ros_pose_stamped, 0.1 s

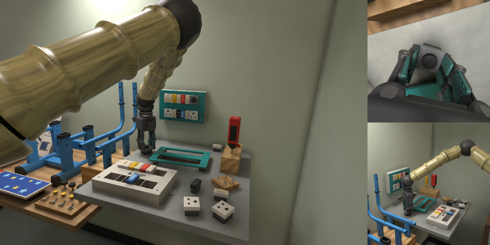R 794 17 42, 0 0 -100, 94 -33 0, 44. Base. Camera 103 -576 394, 84 48 -25, 50 -87 3
pose: {position: {x: 0.7935, y: 0.0165, z: 0.0415}, orientation: {x: 0.816, y: 0.578, z: 0.001, w: 0.001}}
gripper: {position: 0.0440}
base: {forward: 0.0000, left: 0.0000, turn_left: 0.000}

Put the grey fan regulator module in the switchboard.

pose: {position: {x: 0.7929, y: 0.0158, z: 0.0572}, orientation: {x: 0.816, y: 0.578, z: 0.001, w: 0.001}}
gripper: {position: 0.0359}
